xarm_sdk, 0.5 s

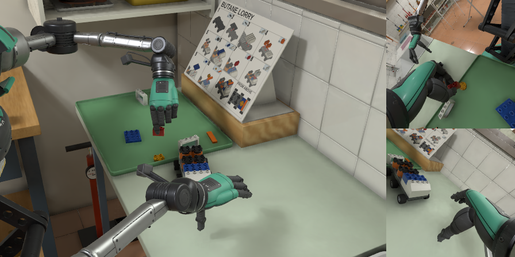R 567 -95 64, 26 28 -92, 77 52 38, 96, tips 15 -12 123, 21 106 124, 4 106 125, -13 107 122, -28 104 102. L 459 214 100, -1 1 -100, 12 99 0, 3, tips 15 -32 123, 17 -56 125, 6 -45 63, -10 -43 56, -22 -42 50. Base. Camera 391 -802 674, 14 86 -49, 99 -16 1
right.set_servo_cartesian([567.1, -94.9, 64.3, 157.7, -4.8, 125.9])
right.set_gripper_position(850)
right.move_thumb(15.0, -12.0, 123.1)
right.move_index(21.1, 105.7, 124.2)
right.move_middle(4.0, 106.4, 125.3)
right.move_ring(-12.5, 106.7, 121.6)
right.move_little(-28.1, 104.4, 102.2)
left.set_servo_cartesian([459.5, 214.0, 100.2, 179.8, -0.3, 172.9])
left.set_gripper_position(28)
left.move_thumb(14.6, -32.4, 123.5)
left.move_index(16.7, -56.4, 125.2)
left.move_middle(6.5, -44.7, 62.8)
left.move_ring(-10.0, -43.0, 55.9)
left.move_little(-21.9, -41.8, 50.4)
base.move(0.0, 0.0, 0.0)

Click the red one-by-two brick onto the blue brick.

right.set_servo_cartesian([567.1, -95.2, 64.5, 157.7, -4.8, 125.9])
right.move_ring(-12.6, 106.7, 121.6)
left.set_servo_cartesian([514.5, 98.4, 118.0, 180.1, -0.3, 179.2])
left.set_gripper_position(0)
left.move_thumb(19.0, -58.4, 112.5)
left.move_index(21.3, -30.5, 112.1)
left.move_middle(6.4, -44.9, 63.5)
left.move_ring(-10.3, -42.4, 56.2)
left.move_little(-21.4, -41.4, 50.7)
